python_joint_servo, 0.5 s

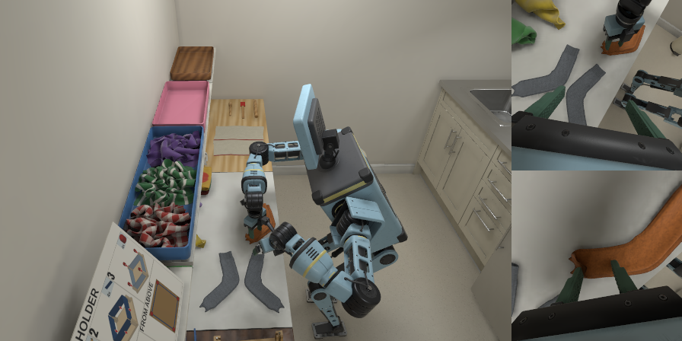R joints 119 6 -94 95 88 -87 128, 440 43 32, -4 -1 -100, -63 -77 3, 51. L joints 138 84 -85 128 116 -77 -24, 401 290 211, 17 -48 -86, -94 -35 1, 110. Torso joints 316. Base. Camera 518 1239 1348, -5 -78 -62, -100 5 2
right.servo_j([2.078, 0.113, -1.642, 1.661, 1.532, -1.511, 2.237])
right.gripper.move(0.051)
left.servo_j([2.404, 1.471, -1.484, 2.239, 2.027, -1.340, -0.414])
left.gripper.move(0.110)
torso.move(0.316)
base.move(0.000, 0.000, 0.000)

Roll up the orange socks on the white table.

right.servo_j([2.072, 0.100, -1.647, 1.641, 1.528, -1.512, 2.231])
